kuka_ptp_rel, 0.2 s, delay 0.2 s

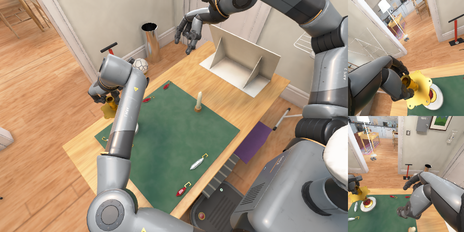R joints 121 80 -85 88 -76 75 -111, 573 -134 421, 12 47 -88, 93 -37 -7, 33, tips 17 13 123, 27 80 125, 6 44 75, -13 40 67. L joints 93 48 -69 81 64 -91 77, 713 142 255, 0 -1 -100, -89 -46 1, 40, tips 17 -19 124, 26 -75 124, 6 -75 125, -13 -40 67. Torso joints 583. Camera 240 243 762, 39 -37 -84, -72 -70 -3

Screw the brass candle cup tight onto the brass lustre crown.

R: PTP_REL {A1 0.08, A2 0.02, A3 0.03, A4 0.11, A5 -0.03, A6 0.06, A7 0.11}
L: PTP_REL {A1 2.36, A2 -8.97, A3 -0.58, A4 -14.92, A5 0.71, A6 -7.94, A7 10.58}
